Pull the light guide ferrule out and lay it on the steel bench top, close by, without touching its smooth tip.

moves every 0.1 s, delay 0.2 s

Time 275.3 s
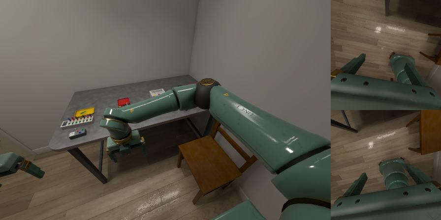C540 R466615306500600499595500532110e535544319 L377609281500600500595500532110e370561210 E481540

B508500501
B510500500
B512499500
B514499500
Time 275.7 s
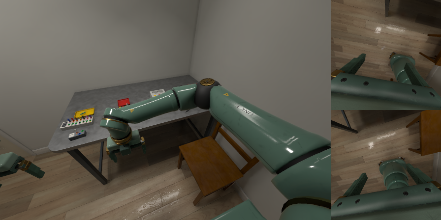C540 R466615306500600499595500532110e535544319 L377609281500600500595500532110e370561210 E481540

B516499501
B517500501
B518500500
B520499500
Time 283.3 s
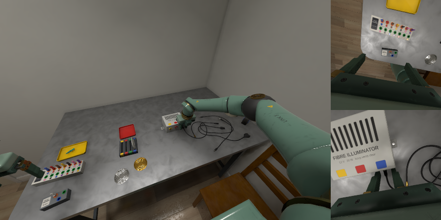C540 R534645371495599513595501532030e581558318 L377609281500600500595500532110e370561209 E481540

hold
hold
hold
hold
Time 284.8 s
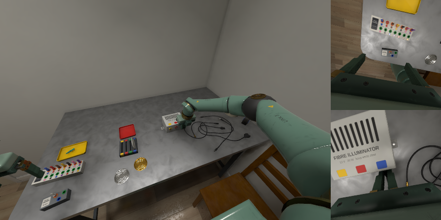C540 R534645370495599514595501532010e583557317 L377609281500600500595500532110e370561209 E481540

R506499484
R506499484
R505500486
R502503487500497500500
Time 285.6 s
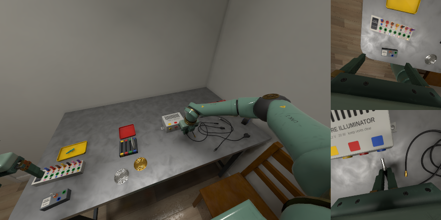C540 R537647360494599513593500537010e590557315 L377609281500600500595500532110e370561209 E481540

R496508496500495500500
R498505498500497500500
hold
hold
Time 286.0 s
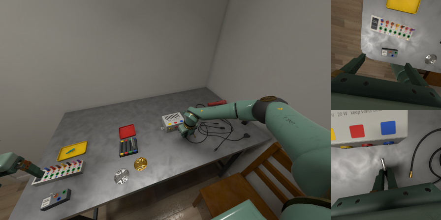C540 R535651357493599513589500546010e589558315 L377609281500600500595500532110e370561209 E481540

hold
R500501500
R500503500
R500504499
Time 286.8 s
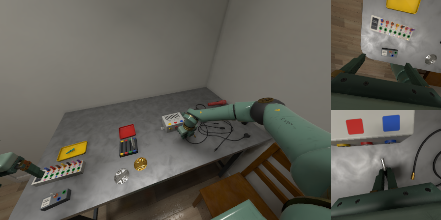C540 R535654357493599513589500546010e588560315 L377609281500600500595500532110e370561209 E481540

R500500500
hold
hold
R501500499
hold
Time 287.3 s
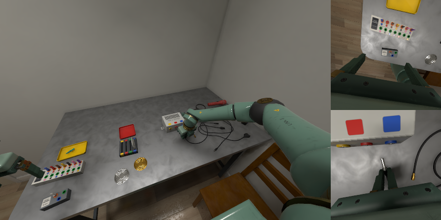C540 R535653357493599513589500546010e588560315 L377609281500600500595500532110e370561209 E481540

hold
R500500500500500500535
hold
hold
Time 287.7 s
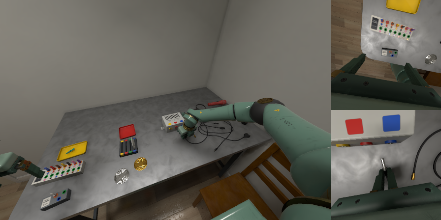C540 R535653357493599513589500546018e588560315 L377609281500600500595500532110e370561209 E481540

R500500499
R500498499500500500515
R500492499
R501484500
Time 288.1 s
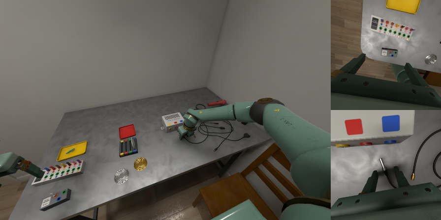C540 R535653357493599512589500546060e588560315 L377609281500600500595500532110e370561209 E481540

R501475498
R501468495
R502462493
R503460490
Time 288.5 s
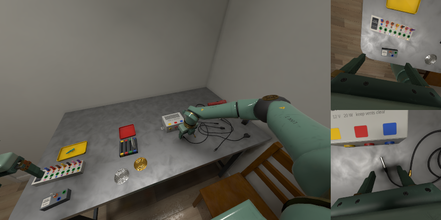C540 R535645357493599513589500546060e592554315 L377609281500600500595500532110e370561209 E481540

R504463487
R505468486
R504477488
R503486492
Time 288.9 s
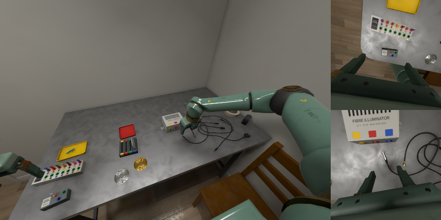C540 R537629352493599513589500546060e600545312 L377609281500600500595500532110e370561209 E481540

R501493496
hold
hold
hold
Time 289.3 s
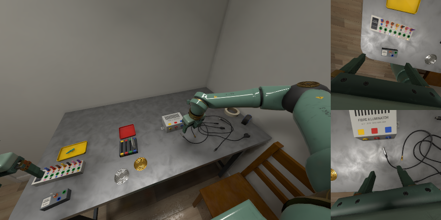C540 R538623349493599513589500546060e602543311 L377609281500600500595500532110e370561209 E481540

hold
hold
R500500499
hold
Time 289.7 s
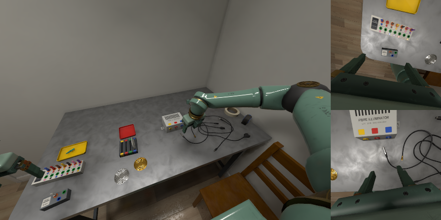C540 R538623349493599513589500546060e601543311 L377609281500600500595500532110e370561209 E481540

hold
hold
hold
hold
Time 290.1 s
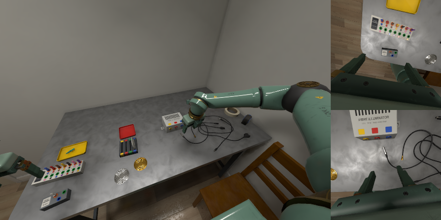C540 R537624349493599512589500546060e601543311 L377609281500600500595500532110e370561209 E481540

done
